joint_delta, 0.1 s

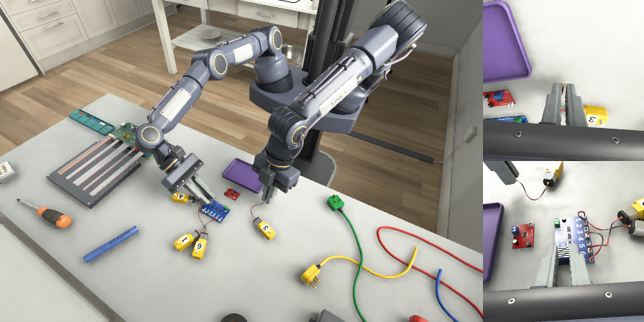R joints 1 82 -1 21 34 79 83, 705 -31 20, 2 79 -61, 100 -2 0, 13. L joints -8 51 5 72 -32 51 14, 627 117 35, 23 -3 -97, 24 97 3, 5. Torso joints 426. Camera 989 257 610, -57 -35 -74, -52 85 -1

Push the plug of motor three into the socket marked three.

R499507495498494498502495 L440498455540460396610498
